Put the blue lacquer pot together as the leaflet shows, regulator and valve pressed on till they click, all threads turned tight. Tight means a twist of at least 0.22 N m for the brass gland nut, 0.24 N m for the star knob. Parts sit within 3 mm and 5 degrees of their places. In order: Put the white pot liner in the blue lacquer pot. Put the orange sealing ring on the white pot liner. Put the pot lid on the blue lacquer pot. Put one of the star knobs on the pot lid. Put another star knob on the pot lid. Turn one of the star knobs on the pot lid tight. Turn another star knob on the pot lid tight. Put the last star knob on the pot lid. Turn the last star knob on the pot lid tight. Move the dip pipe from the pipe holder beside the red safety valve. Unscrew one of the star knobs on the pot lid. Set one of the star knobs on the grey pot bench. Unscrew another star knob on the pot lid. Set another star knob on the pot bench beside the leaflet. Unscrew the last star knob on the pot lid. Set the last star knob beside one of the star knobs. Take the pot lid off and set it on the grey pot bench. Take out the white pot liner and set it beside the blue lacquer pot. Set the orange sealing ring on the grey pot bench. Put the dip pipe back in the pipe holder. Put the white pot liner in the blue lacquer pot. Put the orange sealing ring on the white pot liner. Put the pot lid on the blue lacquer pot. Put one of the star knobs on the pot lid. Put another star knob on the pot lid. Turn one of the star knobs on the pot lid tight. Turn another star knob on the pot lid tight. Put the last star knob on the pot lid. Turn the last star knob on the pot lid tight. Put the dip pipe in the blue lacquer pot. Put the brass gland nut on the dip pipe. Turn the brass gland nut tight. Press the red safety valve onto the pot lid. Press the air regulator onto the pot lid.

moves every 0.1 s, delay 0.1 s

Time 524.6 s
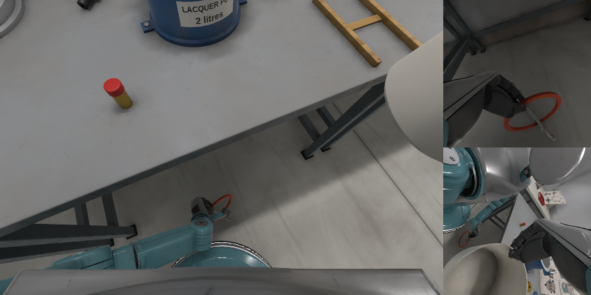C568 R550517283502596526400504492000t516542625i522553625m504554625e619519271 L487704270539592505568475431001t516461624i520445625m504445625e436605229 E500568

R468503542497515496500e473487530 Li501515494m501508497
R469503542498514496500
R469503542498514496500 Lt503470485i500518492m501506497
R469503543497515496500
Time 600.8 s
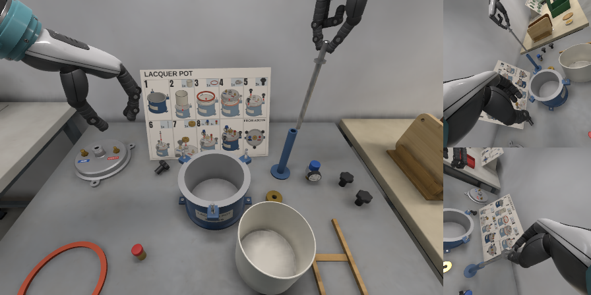C544 R548531357501600502429500570000t515536624i516557625m507545563e592528293 L454548319500600500425500434030t515476624i521431625m504430625e386547281 E500544

R499507503
R500504500
R500502500
hold
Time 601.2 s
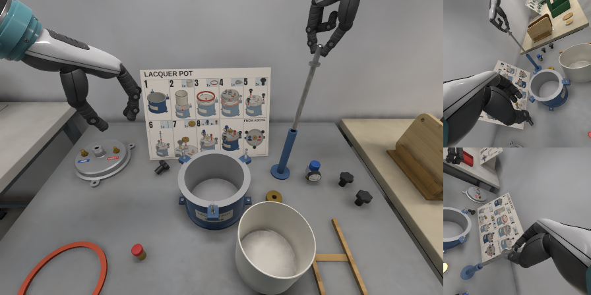C544 R548533358501600502429499570000t515536624i516557625m507545563e592530293 L454548319500600500425500434030t515476624i521431625m504430625e386547281 E500544

R500500500
hold
hold
R501501501
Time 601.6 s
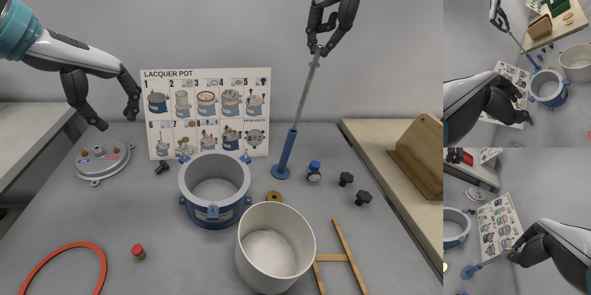C544 R548533358501600502429499570000t515536624i516557625m507545563e592530293 L454548319500600500425500434030t515476624i521431625m504430625e386547281 E500544

R502502502
R502502503
R501502503
hold
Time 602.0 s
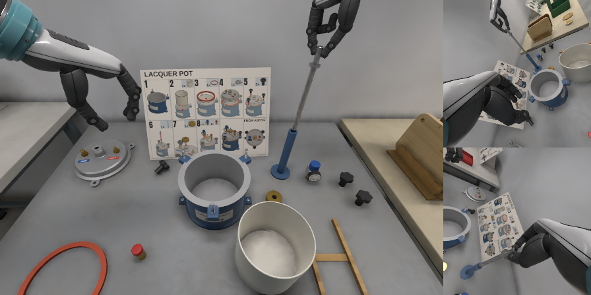C544 R549534359501600502429499570000t515536624i516557625m507545563e592530293 L454548319500600500425500434030t515476624i521431625m504430625e386547281 E500544

hold
hold
hold
hold
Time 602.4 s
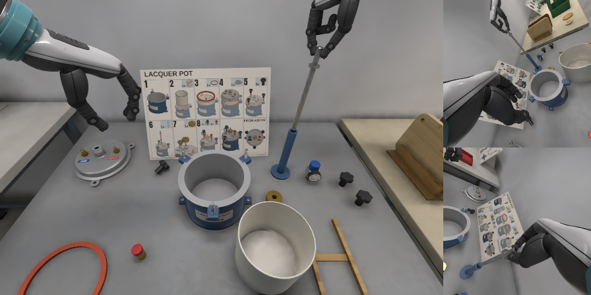C544 R549535359501600502429499570000t515536624i516557625m507545563e592530293 L454548319500600500425500434030t515476624i521431625m504430625e386547281 E500544

R500500499
R500500498t500514495i502487496
R500500498
hold
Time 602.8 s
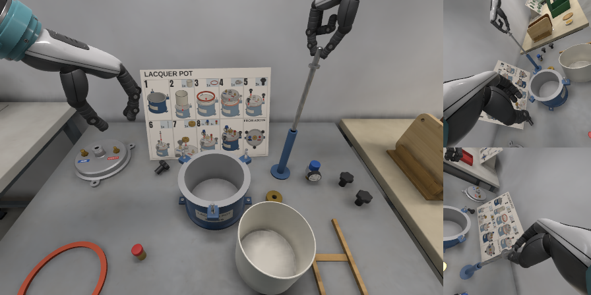C544 R548535359501600502429499570000t515537624i516558625m507545563e593531293 L454548319500600500425500434030t515476624i521431625m504430625e386547281 E500544

R500501499
R500502500
R500502500
R500503500
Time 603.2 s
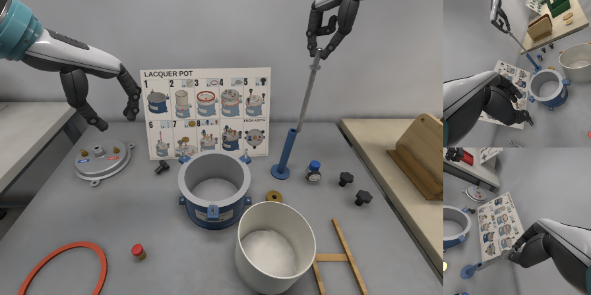C544 R548535359501600502429499570000t514537624i516558626m507545563e593531293 L454548319500600500425500434030t515476624i521431625m504430625e386547281 E500544

R500504500
R500500500
hold
hold
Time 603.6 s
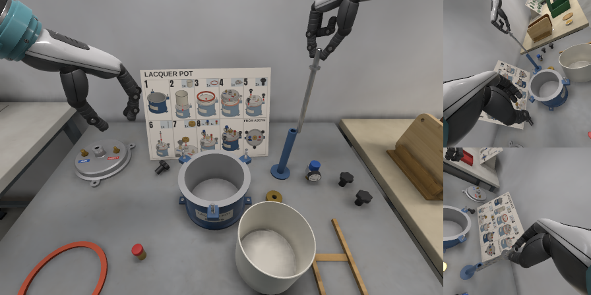C544 R548535359501600502429499570000t514537624i516558626m507545563e593531293 L454548319500600500425500434030t515476624i521431625m504430625e386547281 E500544

R500500500
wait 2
R500499500
R500498500
R500497500t502513496i502486495
R500496500
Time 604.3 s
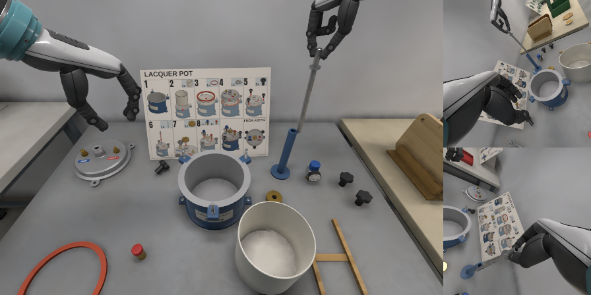C544 R548535359501600502429499570000t514537624i516558626m507545563e593531293 L454548319500600500425500434030t515476624i521431625m504430625e386547281 E500544

hold
R500497500
hold
hold
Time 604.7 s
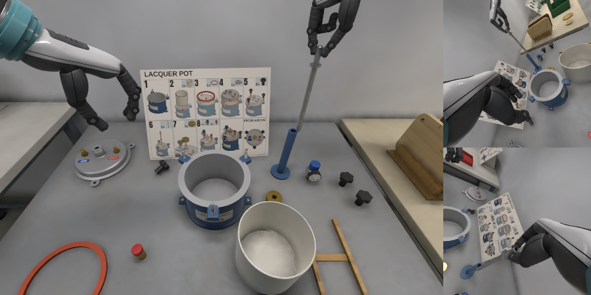C544 R548533359501600502429499570000t515537624i516558626m507545563e592530293 L454548319500600500425500434030t515476624i521431625m504430625e386547281 E500544

hold
hold
hold
hold
hold
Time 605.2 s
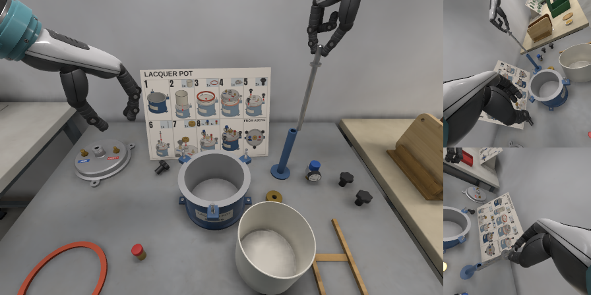C544 R548533359501600502429499570000t515537624i516558626m507545563e592530293 L454548319500600500425500434030t515476624i521431625m504430625e386547281 E500544

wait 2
R499500501
R498500502
R497499502
R497499501
R497500501
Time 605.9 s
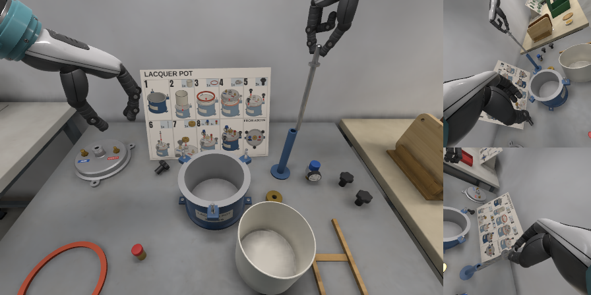C544 R548533359501600502429499570000t515537624i516558626m507545563e591529294 L454548319500600500425500434030t515476624i521431625m504430625e386547281 E500544

R497500502
R497500502
hold
R499500501
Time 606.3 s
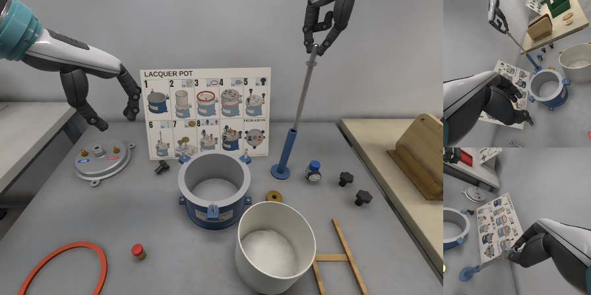C544 R546533360501600502429499570000t515537624i516558626m507545563e590529294 L454548319500600500425500434030t515476624i521431625m504430625e386547281 E500544

hold
hold
hold
Rt503513495i503486494
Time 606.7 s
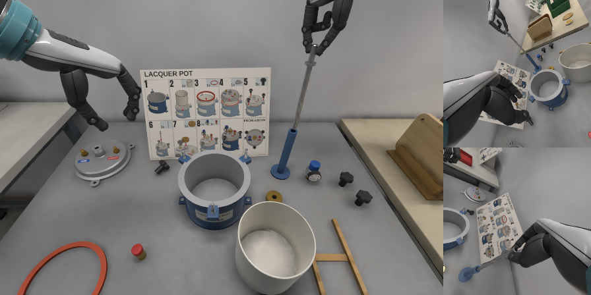C544 R546534360501600502429499570000t515537624i516558626m507545563e590529294 L454548319500600500425500434030t515476624i521431625m504430625e386547281 E500544

hold
hold
hold
hold
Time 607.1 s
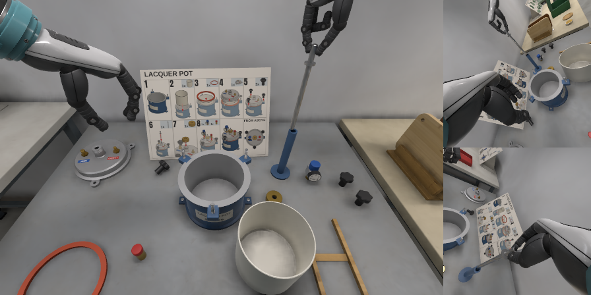C544 R546534360501600502429499570000t516537624i517557625m507545563e590529294 L454548319500600500425500434030t515476624i521431625m504430625e386547281 E500544

hold
hold
R500500500
R500501500
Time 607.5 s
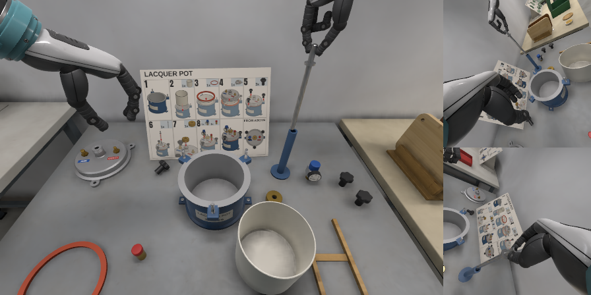C544 R546534360501600502429499570000t516537624i517557625m507545563e590529294 L454548319500600500425500434030t515476624i521431625m504430625e386547281 E500544

hold
R501501500
R501501500
R501501500
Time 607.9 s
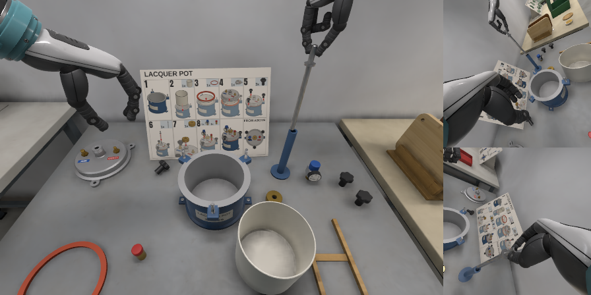C544 R546534360501600502429499570000t516537624i517557625m507545563e591530294 L454548319500600500425500434030t515476624i521431625m504430625e386547281 E500544

hold
R500501500
hold
hold
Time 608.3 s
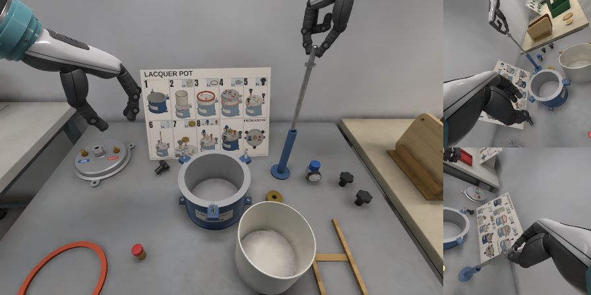C544 R546535360501600502429499570000t516537624i517557625m507545563e591530294 L454548319500600500425500434030t515476624i521431625m504430625e386547281 E500544

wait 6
R501499500
hold
R501500500
R501500500
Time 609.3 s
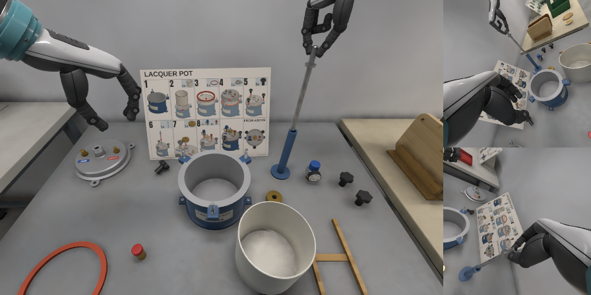C544 R547534360501600502429499570000t516537624i517557625m507545563e591530294 L454548319500600500425500434030t515476624i521431625m504430625e386547281 E500544

R502500500
hold
hold
hold
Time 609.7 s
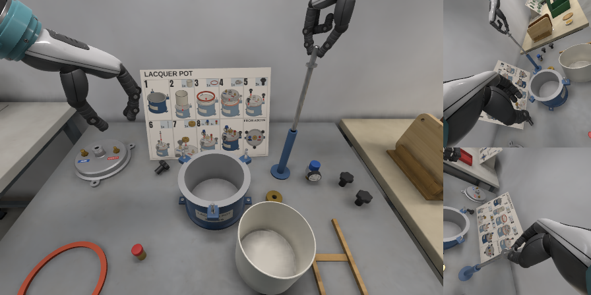C544 R547534360501600502429499570000t516537624i517557625m507545563e591530294 L454548319500600500425500434030t515476624i521431625m504430625e386547281 E500544

hold
hold
hold
hold
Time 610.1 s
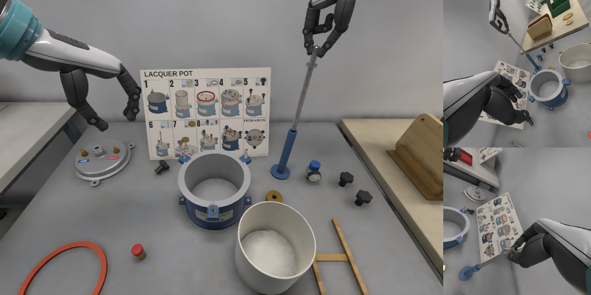C544 R547534360501600502429499570000t516537624i517557625m507545563e591530294 L454548319500600500425500434030t515476624i521431625m504430625e386547281 E500544

hold
hold
hold
hold
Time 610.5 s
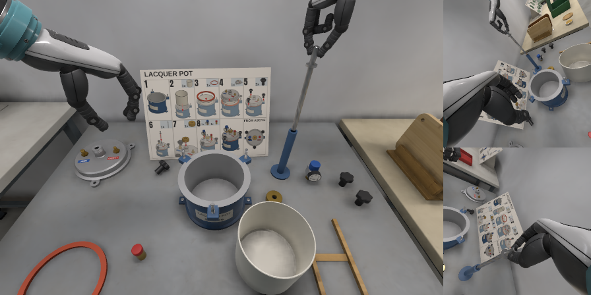C544 R547534360501600502429499570000t516537624i517557625m507545563e591530294 L454548319500600500425500434030t515476624i521431625m504430625e386547281 E500544

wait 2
R500501500
R500502500
R500503500
R500503500
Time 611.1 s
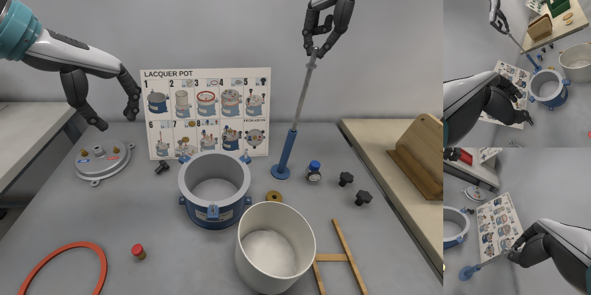C544 R547535360501600502429499570000t516537624i517557625m507545563e591531294 L454548319500600500425500434030t515476624i521431625m504430625e386547281 E500544

R501503500
R501504500
R500504500
R499504500
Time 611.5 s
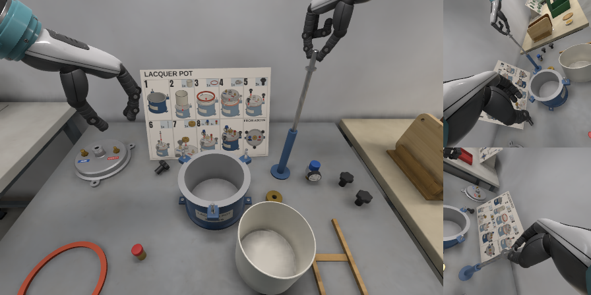C544 R547537360501600502429499570000t516537624i517557625m507545563e592532294 L454548319500600500425500434030t515476624i521431625m504430625e386547281 E500544

R500503500
R500503500
R500502500t502513496i501486495
R500501500
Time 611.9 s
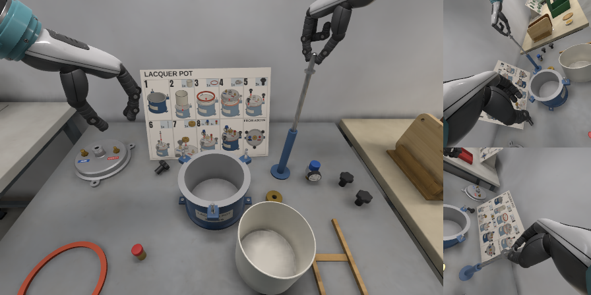C544 R547538360501600502429499570000t516537624i516557625m507545563e592533294 L454548319500600500425500434030t515476624i521431625m504430625e386547281 E500544

hold
hold
R500505498
R501509497499500500500
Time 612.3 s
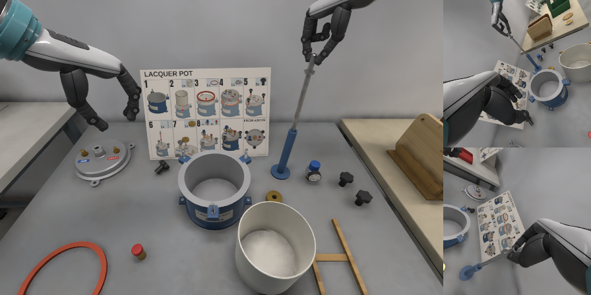C544 R547540360501600502429499570000t517537624i516558625m507545563e593533294 L454548319500600500425500434030t515476624i521431625m504430625e386547281 E500544

R501511497
R501511498
R500511498499501501500
R500511497
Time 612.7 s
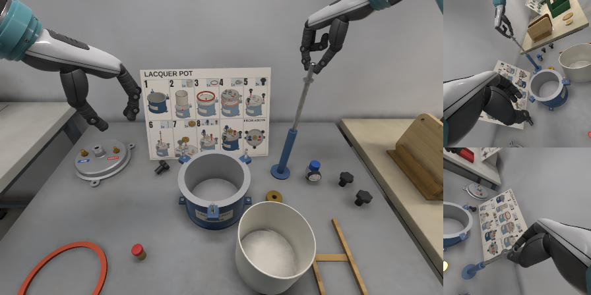C544 R548544359500600501429499571000t517537624i516557625m507545563e595537293 L454548319500600500425500434030t515476624i521431625m504430625e386547281 E500544

R500512497499500500500
R501513498
R500515499
R500517500
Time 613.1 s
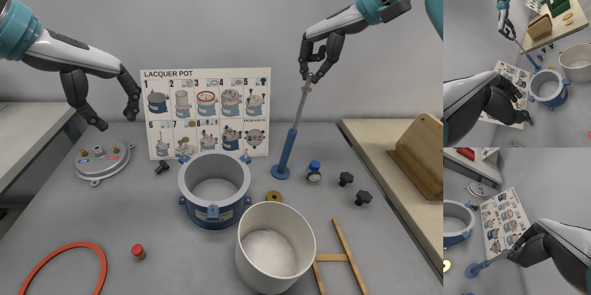C544 R548550358500600500429500571000t517537624i516557625m507545563e596541292 L454548319500600500425500434030t515476624i521431625m504430625e386547281 E500544

R500518500
R500518499
R500519499
R500519500
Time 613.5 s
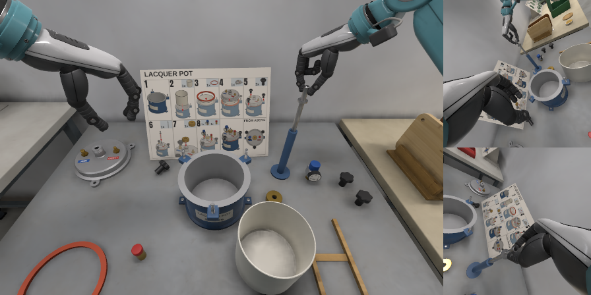C544 R548557358500600500429500571000t517537624i516557625m507545563e598546290 L454548319500600500425500434030t515476624i521431625m504430625e386547281 E500544

R500518500
R500518500
R501519500t500513496
R501519500
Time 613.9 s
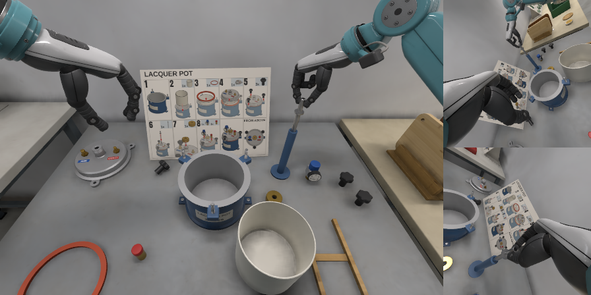C544 R548565358500600500429500571000t517537624i516557625m507545563e599550289 L454548319500600500425500434030t515476624i521431625m504430625e386547281 E500544

R500518499e505507495
R499517500
R500517500
R500515500
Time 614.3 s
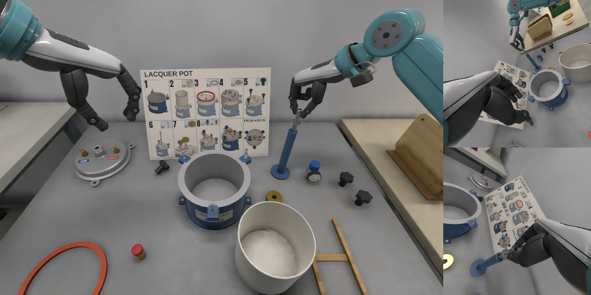C544 R548574358500600500429500571000t516537624i516557625m507545563e601553287 L454548319500600500425500434030t515476624i521431625m504430625e386547281 E500544

R500508500
R500502500
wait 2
R500501500
R500503500
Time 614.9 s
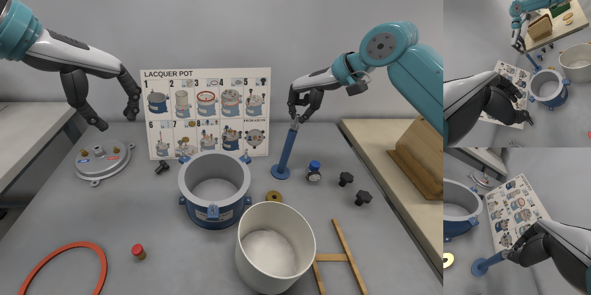C544 R548575358500600500429500571000t516537624i516557625m507545563e601555287 L454548319500600500425500434030t515476624i521431625m504430625e386547281 E500544

R500504500
R500504500
R500504500
R500504499t499513495
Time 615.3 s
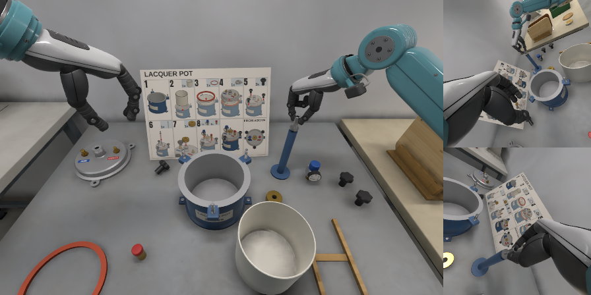C544 R548577358500600500429500571000t516537624i516557625m507545563e601555286 L454548319500600500425500434030t515476624i521431625m504430625e386547281 E500544

R500504499
R500504500
R500503501
hold
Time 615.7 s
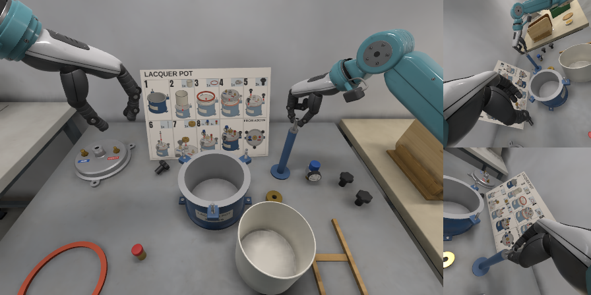C544 R548578358500600500429500571000t515537624i516557625m507545563e601556286 L454548319500600500425500434030t515476624i521431625m504430625e386547281 E500544

R500500500
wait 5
R500501500t500507498i501492498
Rt500501500i500499500
Rt500499500i500501500
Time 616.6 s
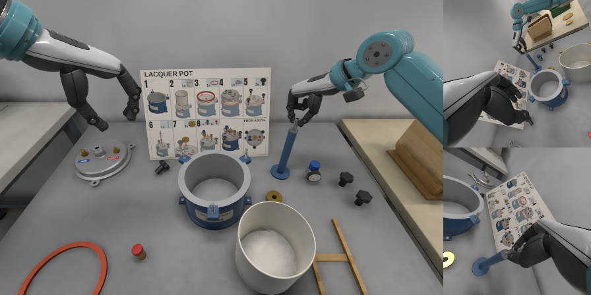C544 R548578358500600500429500571001t515535624i516558626m507545563e601556286 L454548319500600500425500434030t515476624i521431625m504430625e386547281 E500544

R500499501t500499500i500501500
R500494500t500498500i500502500
R500486500t500497500i500503500
R500479500t500492500i499508500m500500502
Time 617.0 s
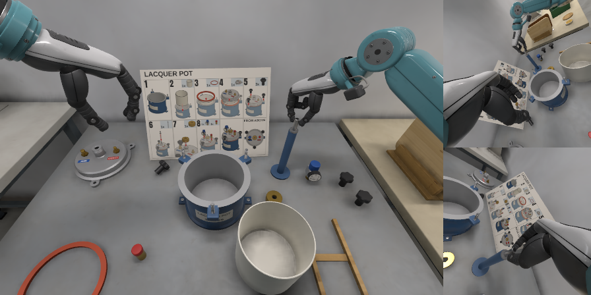C544 R548575358500600500429500571004t515533624i516560626m507545563e601555286 L454548319500600500425500434030t515476624i521431625m504430625e386547281 E500544

R500476500m500500504
R500478500m500499505
R500483500m500499508
R500490500
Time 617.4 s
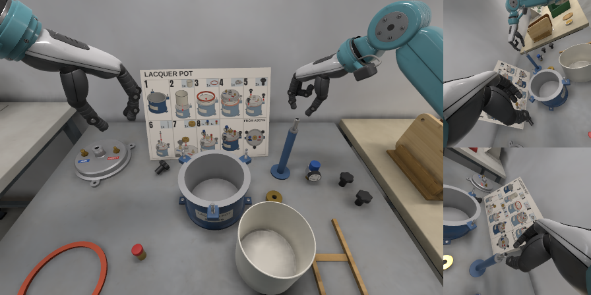C544 R548567358500600500429500571014t515527624i515567626m507544569e600551288 L454548319500600500425500434030t515476624i521431625m504430625e386547281 E500544

Rm500500505
hold
Rm499500502
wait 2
E500505
E500517
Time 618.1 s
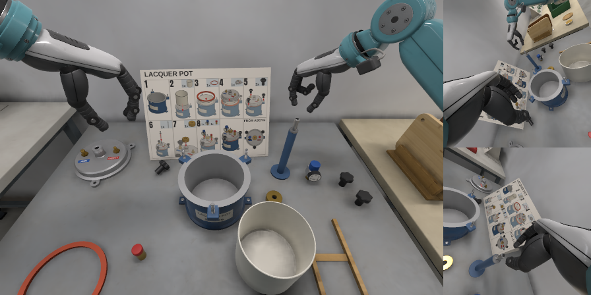C544 R548566358500600500429500571014t515526624i515568626m506544574e600550289 L454548319500600500425500434030t515476624i521431625m504430625e386547281 E500544

E500527
E500524
hold
hold
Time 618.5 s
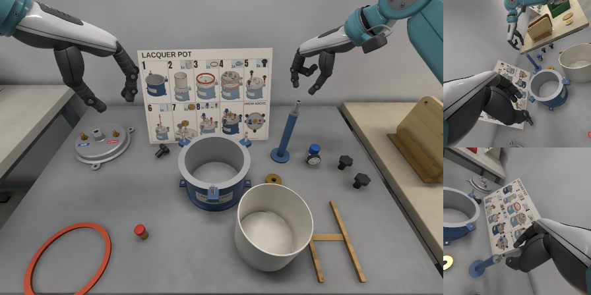C549 R548564359500600500429500571014t515526624i515568626m506544574e600548290 L454546321500600500425500434030t515476624i521431625m504430625e386545282 E500549

hold
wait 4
Rt500497501i500504501m500500503
Rt500487502i500516502m500501516
Rt500474501i501527500m498519538
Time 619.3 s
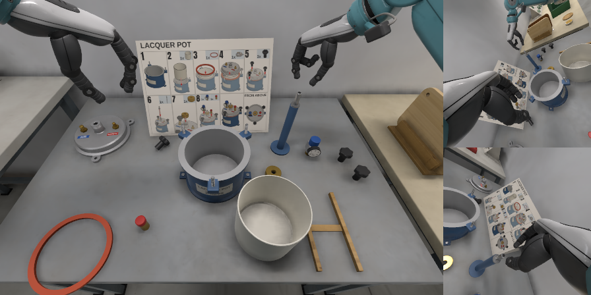C550 R548564359500600500429500571017t515525625i515570626m506543576e600548290 L454546321500600500425500434030t515476624i521431625m504430625e386545283 E500550

Rt500468498i504530498m498552546
Rt501474497i504522497m497555534
Ri505512497m500544512
Rm501521501
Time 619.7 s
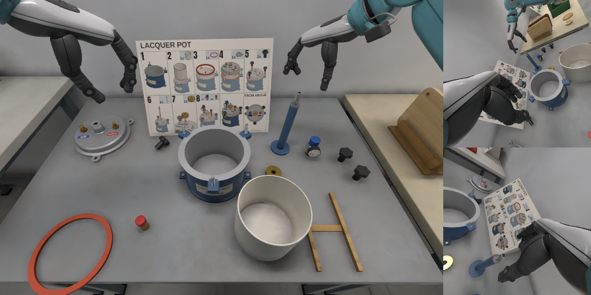C550 R548564359500600500429500571091t515491624i519603625m503593626e600548290 L454546321500600500425500434030t515476624i521431625m504430625e386545283 E500550

Rm501509499
Rt500499500
Rt500501501i500501500m500499500
R500501495500498501500t500507501i500496500m500493500
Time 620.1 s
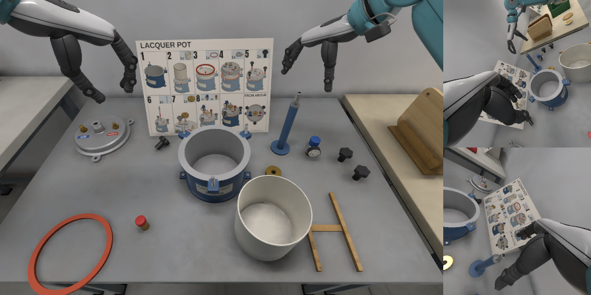C550 R548564359500600500429500571096t516488623i521601626m504606625e600548290 L454546321500600500425500434030t515476624i521431625m504430625e386545283 E500550

R499502489501495502500t500511501i500491500m500488500
R499503480501491504500t499513501i500490500m500489500
R499505472502488506500t499513500i500491499m500488500
R499506466502486507500t500512500i500490500m500488500
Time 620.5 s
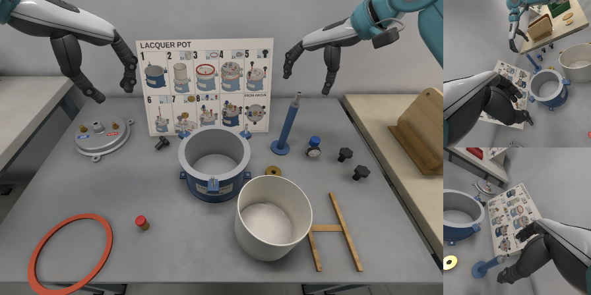C550 R547565352495600502422495562074t515502625i521590626m504593626e605552285 L454546321500600500425500434030t515476624i521431625m504430625e386545283 E500550

R499507463502484508500t500512500i500490500m500488500
R498507463502484508500t500512500i500488500m500488500
R498507463501484508500t500511500i500489500m500488500
R498506463501484508500t500510500i500493500m500489500
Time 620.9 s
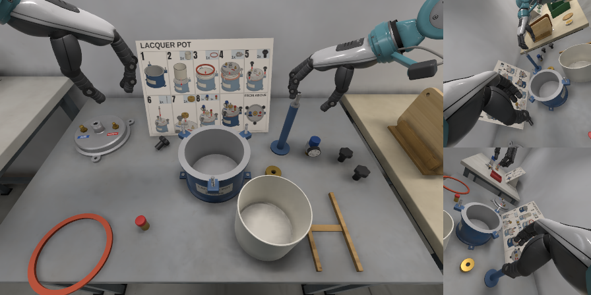C550 R546567338484599503412485545049t515515625i521578626m504579626e613558276 L454546321500600500425500434030t515476624i521431625m504430625e386545283 E500550

R499507463502484507500t500502500i500494500m500494500e515508477
R499507463502483507500t500502500m500497500e514506477
R498507463501483508500
R498507464501484508500t500506499i500496499m500497499
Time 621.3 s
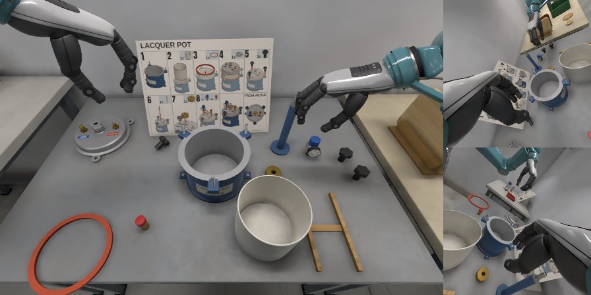C550 R545570320472596501406472520035t515521625i521571626m504571626e618561266 L454546321500600500425500434030t515476624i521431625m504430625e386545283 E500550

R498507464502484508500t500502500i501500500m500499500
R498507463502484508500t500501500
R498507464502484507500i500501500m500501500
R498510468501485506500
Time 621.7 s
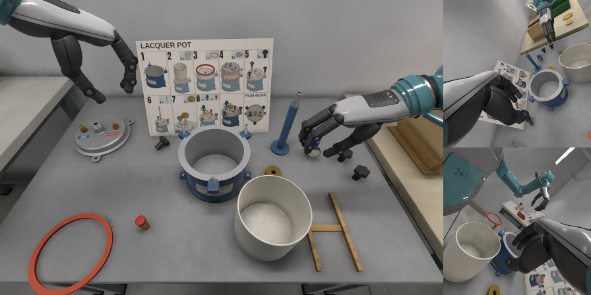C550 R544573307463593497407463500032t515523624i521570625m504570625e622564257 L454546321500600500425500434030t515476624i521431625m504430625e386545283 E500550

R498513474501488506500
R499516482500492504500
R500519490500495502500
R500520496
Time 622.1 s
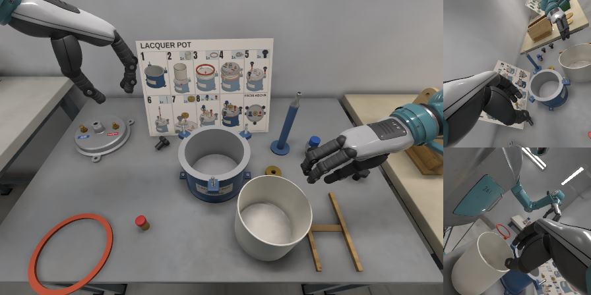C550 R543578297457590493411456485032t515523624i521570625m504570625e623567252 L454546321500600500425500434030t515476624i521431625m504430625e386545283 E500550

R500518499
R500512500
hold
hold
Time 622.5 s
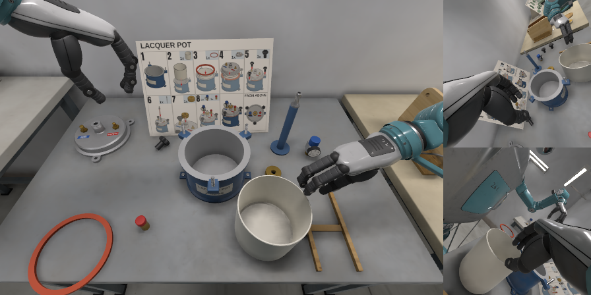C550 R543585296457590492412456484032t515523624i521570625m504570625e623569250 L454546321500600500425500434030t515476624i521431625m504430625e386545283 E500550

hold
hold
R500507500t500505500i500496500m500496500
R499515500m500495500e500502498
R499519500t500501500i500501500m500501500
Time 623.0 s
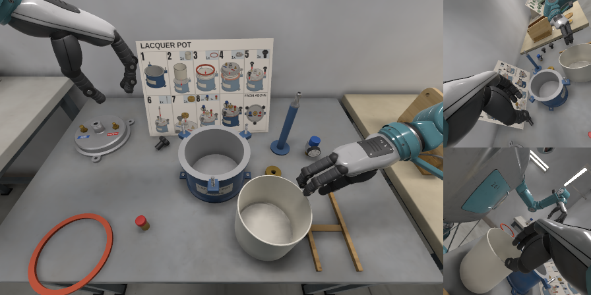C550 R543587296457590492412456484028t515525624i521568625m504568625e623570250 L454546321500600500425500434030t515476624i521431625m504430625e386545283 E500550

R499520500t500505499i500498500m500499500
R499519499t500501500m500499500
R499517499t500504499
R500511500t501508498i500495499m500496499
